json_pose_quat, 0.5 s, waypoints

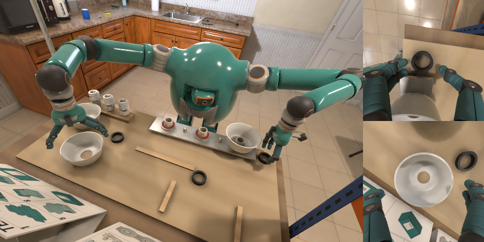R 559 -350 981, 0 1 -100, -67 74 0, 126, tips 0 -87 138, 12 86 140, -12 86 139. L 343 334 937, -2 0 -100, 100 1 -2, 63, tips 0 41 145, 12 -40 147, -12 -40 146. Base. Camera 878 64 1462, -74 -14 -65, -26 96 9
{"right": {"position": [0.559, -0.350, 0.981], "rotation": [0.002, -0.359, 0.934, 0.002], "gripper": 0.126, "thumb": [0.000, -0.087, 0.138], "index": [0.012, 0.086, 0.140], "middle": [-0.012, 0.086, 0.139]}, "left": {"position": [0.343, 0.334, 0.937], "rotation": [0.004, -0.705, -0.709, 0.007], "gripper": 0.063, "thumb": [0.000, 0.041, 0.145], "index": [0.012, -0.040, 0.147], "middle": [-0.012, -0.040, 0.146]}, "base": [0.000, 0.000, 0.000]}

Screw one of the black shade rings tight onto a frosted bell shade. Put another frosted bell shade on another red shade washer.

{"right": {"position": [0.559, -0.350, 0.950], "rotation": [0.001, -0.359, 0.934, 0.002], "thumb": [0.000, -0.076, 0.145], "index": [0.012, 0.073, 0.147], "middle": [-0.012, 0.073, 0.146]}, "left": {"position": [0.342, 0.335, 0.912], "gripper": 0.049, "thumb": [0.000, 0.033, 0.145], "index": [0.012, -0.032, 0.147], "middle": [-0.012, -0.032, 0.146]}}
